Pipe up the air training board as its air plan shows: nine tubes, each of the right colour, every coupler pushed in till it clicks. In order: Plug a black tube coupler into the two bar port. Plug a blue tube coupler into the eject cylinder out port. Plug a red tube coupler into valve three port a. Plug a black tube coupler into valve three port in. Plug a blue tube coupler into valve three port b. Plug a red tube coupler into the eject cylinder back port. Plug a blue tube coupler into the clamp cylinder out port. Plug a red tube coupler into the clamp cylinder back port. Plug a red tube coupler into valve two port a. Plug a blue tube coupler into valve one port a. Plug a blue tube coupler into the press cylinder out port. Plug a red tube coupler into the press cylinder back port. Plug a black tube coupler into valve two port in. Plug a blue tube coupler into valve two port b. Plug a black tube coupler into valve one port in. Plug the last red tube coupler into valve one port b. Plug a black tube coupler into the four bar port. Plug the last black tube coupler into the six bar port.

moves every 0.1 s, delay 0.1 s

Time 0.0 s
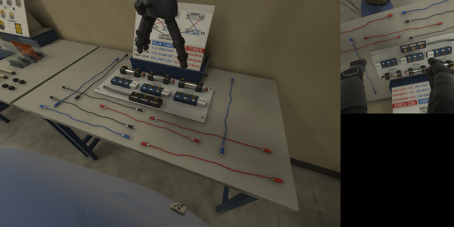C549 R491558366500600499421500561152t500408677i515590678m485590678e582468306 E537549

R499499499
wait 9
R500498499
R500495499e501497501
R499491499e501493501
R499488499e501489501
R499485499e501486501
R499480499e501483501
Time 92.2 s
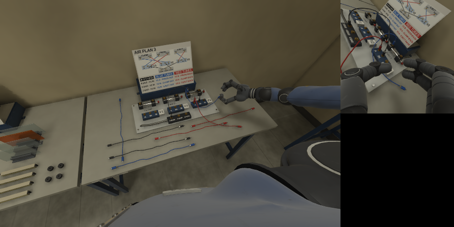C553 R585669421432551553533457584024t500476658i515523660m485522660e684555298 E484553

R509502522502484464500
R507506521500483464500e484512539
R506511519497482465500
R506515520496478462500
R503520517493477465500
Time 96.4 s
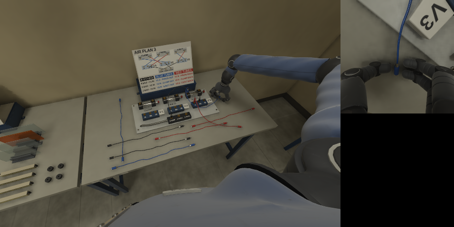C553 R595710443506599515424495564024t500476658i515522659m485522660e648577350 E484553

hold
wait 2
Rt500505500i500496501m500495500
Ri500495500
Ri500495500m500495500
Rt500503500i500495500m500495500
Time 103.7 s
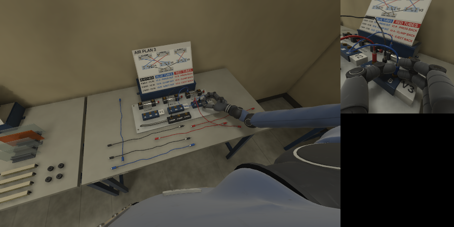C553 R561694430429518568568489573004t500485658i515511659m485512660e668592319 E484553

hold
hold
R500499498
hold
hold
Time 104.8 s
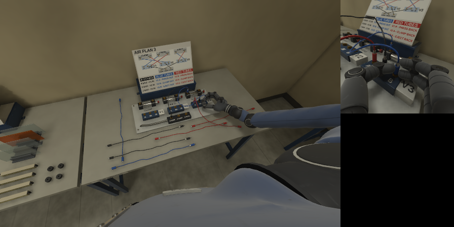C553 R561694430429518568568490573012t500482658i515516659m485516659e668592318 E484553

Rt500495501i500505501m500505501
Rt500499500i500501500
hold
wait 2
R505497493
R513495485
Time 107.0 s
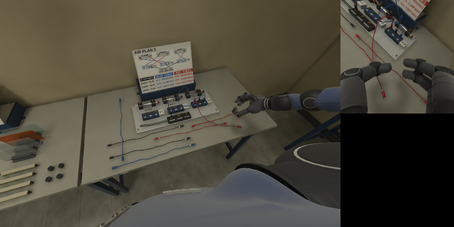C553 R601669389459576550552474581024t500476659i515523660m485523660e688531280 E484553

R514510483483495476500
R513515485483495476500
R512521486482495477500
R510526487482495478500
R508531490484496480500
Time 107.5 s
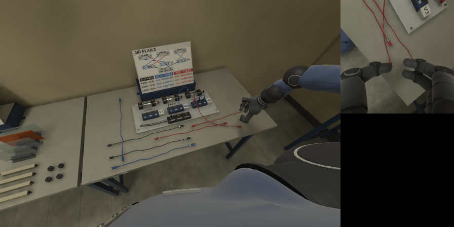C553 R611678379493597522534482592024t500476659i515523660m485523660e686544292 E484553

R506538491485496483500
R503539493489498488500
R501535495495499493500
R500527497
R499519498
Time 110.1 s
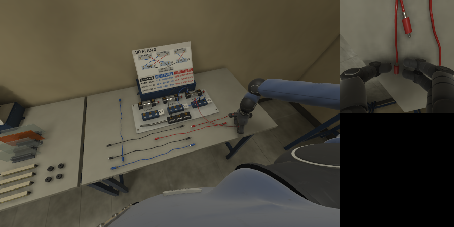C553 R615710376516599503515495599024t500476659i515523660m485523660e676576312 E484553

R499498499
hold
hold
hold
hold
hold
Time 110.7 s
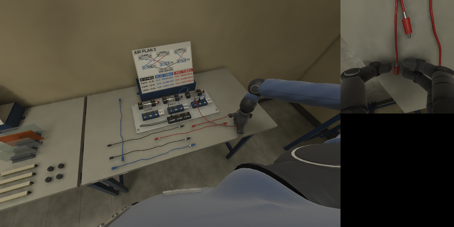C553 R615710376516599503515495599024t500476659i515522660m485523660e676576312 E484553

Rt500506500i500496501m500495500
R499499499
Ri500495500m500495500
Rt500503500i500495500m500495500
Rt500503500i500495500m500495500
Ri500495501m500495500
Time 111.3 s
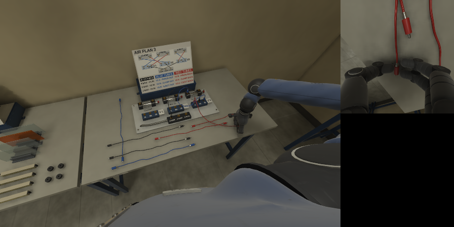C553 R615710376516599503515495599011t500482659i515516660m485516660e676576312 E484553

Rt500503500i500496501m500495500
Rt500501500i500496501m500499500
R500500498t500499499i500495500
Ri500495500
Rt500501499i500499500m500499499
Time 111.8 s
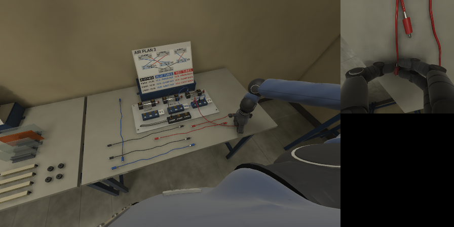C553 R615710376516599503515495599006t500483659i515510660m485513661e676576312 E484553

R499500499t500505498i500499499m500496498
R499501499
hold
Rt500503499m500497499
hold
hold
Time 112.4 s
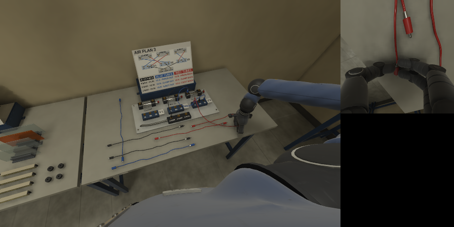C553 R615710376516599503515495599004t500484658i515510659m485513660e676576312 E484553

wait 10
R499488499
R498477500
R495466504500500501500t500504498
R493458508501500503500m500496498
R488451515505502507500t500505498i500497499
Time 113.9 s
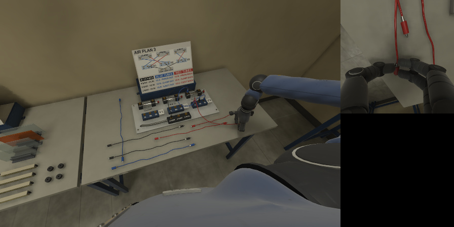C553 R614702377516599503515495599004t500484658i515510660m485512660e677573311 E484553

R483450521508503512500
R478454528510504517500
R473460535512505522500t500506497i500496498m500494497
R469470540514506527500
R467478544515507531500t500507496i500495497m500493497
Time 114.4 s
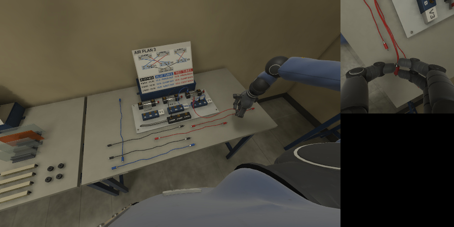C553 R603678391492598518524485596004t500485659i515510660m485512660e682557303 E484553

R468485544515506532500
R468489544515506533500
R467493545515505535500t500508496i500494497m500492496
R466496547514504536500
R466501547513503534500t500509495i500493497
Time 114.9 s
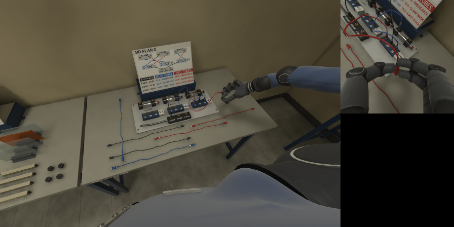C553 R584670417445572543546483587003t500485658i515510659m485512661e684554299 E484553

R466504546511503532500t500510494m500491495
R464506546509502528500e476566530
R465508544508501522500t500511494i500492496m500490495
R468512540506501516500
R473517532504501511500t500512493i500491495m500489494
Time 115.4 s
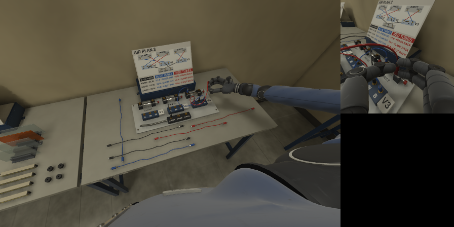C553 R564671442419527553554496584003t500485659i515509660m485512661e674583312 E484553

R480520523502501506500
R487523514t500513492i500490494m500488493
R494521507501501501500i500491495m500488494
R497517502t500512493
R499509499t500511494i500492496m500490495
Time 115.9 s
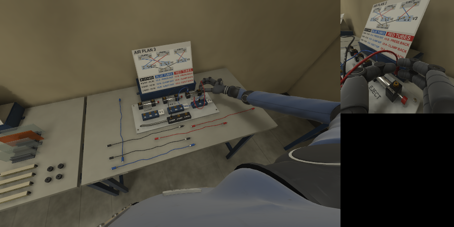C553 R555682454417517553554500584003t500486659i515509660m485513661e663602320 E484553

hold
R500498499500501499500
R499498499
hold
hold
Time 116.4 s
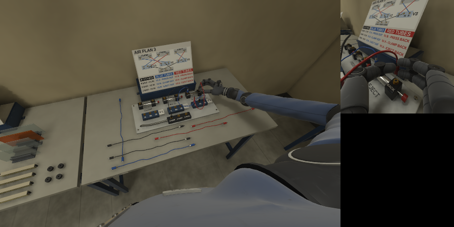C553 R555685454418517554555499584003t500486659i515509660m485513661e662604320 E484553

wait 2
R500499499
R500501499
R499503499501500499500
R498504499
R499504499501500499500
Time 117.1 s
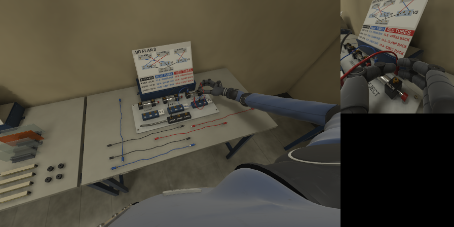C553 R555686454418517554555498584003t500486659i515509660m485513661e661605320 E484553

R499504499
R499503499500500499500e496501505
R499503499
R500503500
R499504499
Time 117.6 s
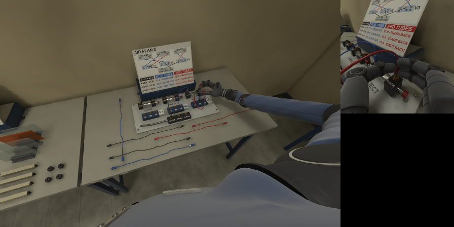C553 R555689455418518554555497584003t500486659i515509660m485513661e660606322 E484553

R499504499t500512493i500491495m500489494
R499505499t500513491i500490494m500488493
R499506499t500514491i500489494m500487493
R500507499t500515490i500489493m500486492
R500508498500500499500
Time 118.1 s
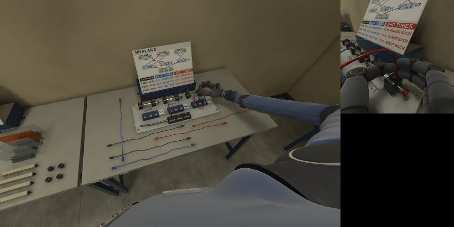C553 R555691455418518554555497584003t500485659i515509660m485512661e659607322 E484553

R500508499
R500509499
R499499499500500500500
hold
hold
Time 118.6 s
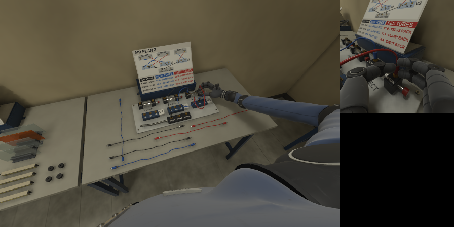C553 R555692456418518554555497584003t500485660i515509660m485512661e659608323 E484553

hold
hold
hold
R499498499
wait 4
Rt500512492i500492495m500489494
Rt500502496i500502498m500499497
Rt500493499i500511500m500508499
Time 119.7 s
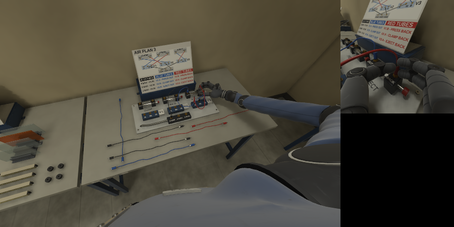C553 R555692455418518554555497584003t500485659i515509660m485512661e659608322 E484553

Rt500490500i500513500m500510499
Rt500490501i500512501m500510500
Rt500495500i500506500m500505500
Rt500499500i500502500
hold
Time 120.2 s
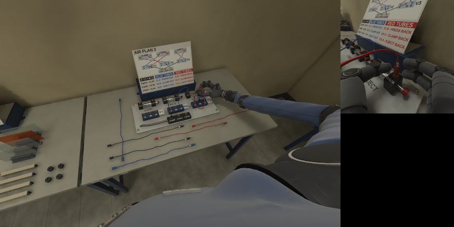C553 R555692455418518554555497584025t500476659i515523660m485523660e659608322 E484553

hold
R500498498
R501492497
R504485496
R510479491
R517476486
R527477480
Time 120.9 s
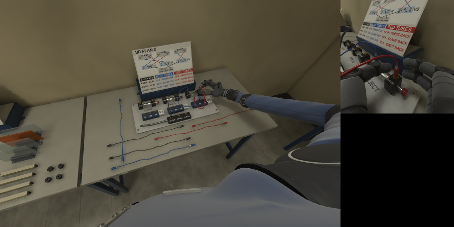C553 R557687453418518554555497584025t500476659i515523660m485523660e662604319 E484553

R534481475
R537486474500499500500
R536490475
R532494478
R527496480
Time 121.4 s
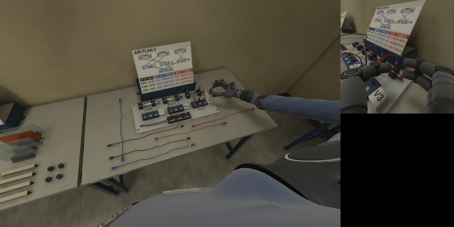C553 R575679441418518554555497584025t500476659i515523660m485523660e673589310 E484553

R521497484e506489494
R517496487
R510497492
hold
R500499498
